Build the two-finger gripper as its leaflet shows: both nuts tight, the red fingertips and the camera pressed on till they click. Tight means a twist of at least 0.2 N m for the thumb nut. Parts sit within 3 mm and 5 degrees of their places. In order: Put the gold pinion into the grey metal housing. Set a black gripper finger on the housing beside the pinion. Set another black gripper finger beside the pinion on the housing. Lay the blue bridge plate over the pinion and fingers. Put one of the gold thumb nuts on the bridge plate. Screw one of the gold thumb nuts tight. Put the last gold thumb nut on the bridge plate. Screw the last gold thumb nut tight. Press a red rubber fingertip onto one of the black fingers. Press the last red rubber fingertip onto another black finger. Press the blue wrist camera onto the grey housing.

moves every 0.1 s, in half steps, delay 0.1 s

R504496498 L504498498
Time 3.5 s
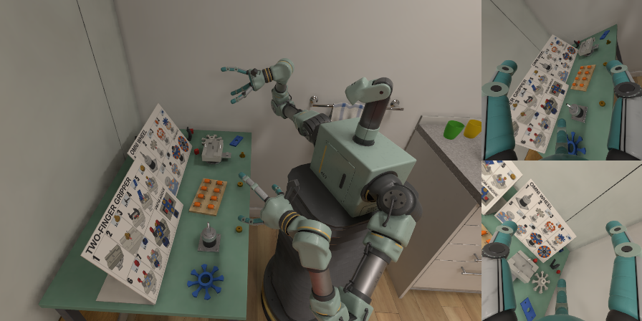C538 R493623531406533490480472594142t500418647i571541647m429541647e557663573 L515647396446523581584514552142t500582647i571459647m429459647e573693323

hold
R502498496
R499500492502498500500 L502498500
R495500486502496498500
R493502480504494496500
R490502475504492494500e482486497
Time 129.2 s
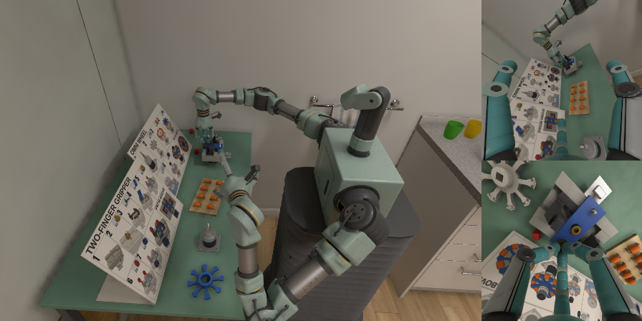C538 R460697538500600500503500400004t500488647i509504646m493505646e531641543 L497647419482523596598514515142t500582647i571459647m429459647e522693330

R502506500500634500500t500502499i500504501
R502506500500634500500m495499502
R502504500500634498500i501504502
R502504500500634498500t500503499
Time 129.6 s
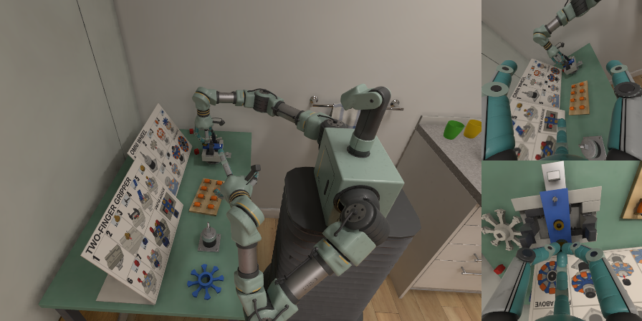C538 R460697538499600500429499430004t500488647i508504646m492505646e531643543 L497647419482523596598514515142t500582647i571459647m429459647e522693330

R502504500500632500500i501505502
R502506500500616500500
R502506500500594500500m495500502
R502506500500558500500t500504499i502505502
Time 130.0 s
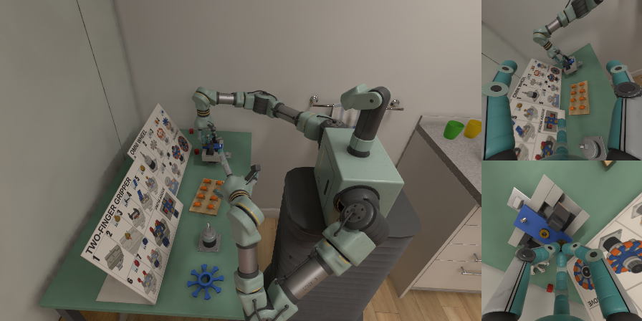C538 R460697538500600500400500498004t500488647i507505646m491505646e531646543 L497647419482523596598514515142t500582647i571459647m429459647e522693330

Rt500504498
Ri503504502
R502506500500504500500t500504498
Ri504504502
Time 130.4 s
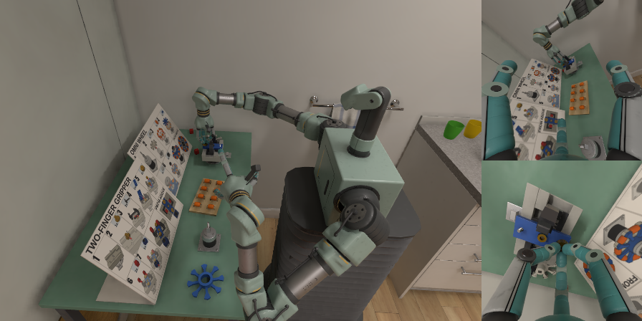C538 R460697537499600500401499515004t500489647i507506646m491505646e531647543 L497647419482523596598514515142t500582647i571459647m429459647e522693330

hold
R502506500500496498500t500505498
R502498500500474498500i505503503m495501503
R502492500500446500500
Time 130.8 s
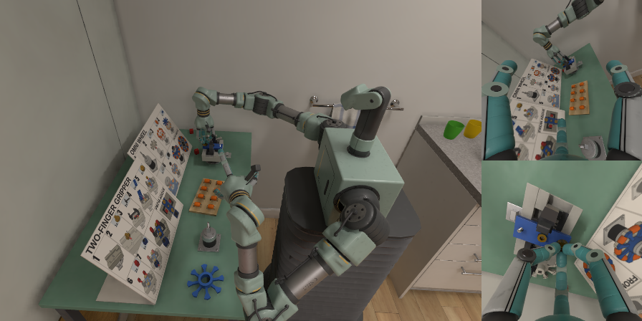C538 R460697537499600500401499515004t500489647i507506646m491505646e531647543 L497647419482523596598514515142t500582647i571459647m429459647e522693330

R502492502500412500500t500505497
R502494502500388500500t500500499i503501501m498501501
R502494500500374500500t500497501i499498498
R502496498500370500500i497497498m501501499
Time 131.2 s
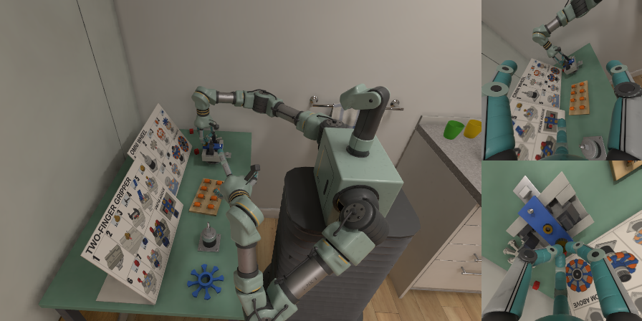C538 R460697538500600500408500460007t500493645i512508649m487505649e531644543 L497647419482523596598514515142t500582647i571459647m429459647e522693330

R504496498500368502500m503500498
R504496498500368502500t500499501m504500498
R504496498500368502500
R502496498502370500500
